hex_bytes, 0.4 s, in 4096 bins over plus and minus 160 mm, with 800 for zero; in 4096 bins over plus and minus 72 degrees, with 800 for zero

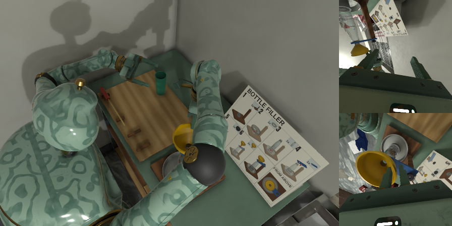R 107 714 484, -6 98 -17, 31 18 93, 20. L -61 760 764, 93 11 -34, 36 -36 86, 88. Base. Camera 1845, 2 80 59, 100 -2 0

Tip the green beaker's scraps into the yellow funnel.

6D565651478C8BE7C6D22C4A8DD6507CD9096CF338800800800
